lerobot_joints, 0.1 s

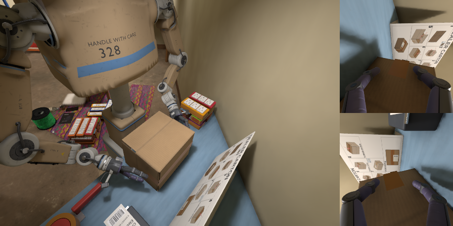R joints 24 34 -118 77 68 -12 -116, 352 -188 96, 85 42 -31, -34 0 -94, 75, tips 0 -46 146, 0 45 147. L joints 11 28 -92 79 54 -6 -132, 352 120 96, 85 -42 -31, 34 0 94, 75, tips 0 46 146, 0 -45 146. Torso joints 721. Base. Camera 574 -347 741, -41 58 -70, 77 63 7
{"right_j1.pos": 24.2, "right_j2.pos": 34.2, "right_j3.pos": -118.1, "right_j4.pos": 77.1, "right_j5.pos": 67.9, "right_j6.pos": -12.0, "right_j7.pos": -116.0, "right_grip.pos": 59, "right_thumb_x.pos": 0.0, "right_thumb_y.pos": -46.2, "right_thumb_z.pos": 145.9, "right_index_x.pos": 0.0, "right_index_y.pos": 45.2, "right_index_z.pos": 146.6, "left_j1.pos": 10.9, "left_j2.pos": 27.7, "left_j3.pos": -92.2, "left_j4.pos": 79.1, "left_j5.pos": 53.8, "left_j6.pos": -5.9, "left_j7.pos": -132.1, "left_grip.pos": 59, "left_thumb_x.pos": 0.0, "left_thumb_y.pos": 46.3, "left_thumb_z.pos": 145.9, "left_index_x.pos": 0.0, "left_index_y.pos": -45.0, "left_index_z.pos": 146.4, "t1.pos": 721.5, "forward.pos": 0.0, "left.pos": 0.0, "turn_left.pos": 0.0}

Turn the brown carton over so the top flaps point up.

{"right_j1.pos": 24.2, "right_j2.pos": 33.8, "right_j3.pos": -118.0, "right_j4.pos": 77.0, "right_j5.pos": 67.7, "right_j6.pos": -12.2, "right_j7.pos": -116.1, "right_grip.pos": 61, "right_thumb_x.pos": 0.0, "right_thumb_y.pos": -48.2, "right_thumb_z.pos": 145.9, "right_index_x.pos": 0.0, "right_index_y.pos": 48.2, "right_index_z.pos": 146.6, "left_j1.pos": 10.9, "left_j2.pos": 27.3, "left_j3.pos": -92.1, "left_j4.pos": 78.8, "left_j5.pos": 53.7, "left_j6.pos": -5.9, "left_j7.pos": -132.1, "left_grip.pos": 62, "left_thumb_x.pos": 0.0, "left_thumb_y.pos": 48.3, "left_thumb_z.pos": 145.9, "left_index_x.pos": 0.0, "left_index_y.pos": -48.0, "left_index_z.pos": 146.4, "t1.pos": 721.5, "forward.pos": 0.0, "left.pos": -0.1, "turn_left.pos": 0.0}
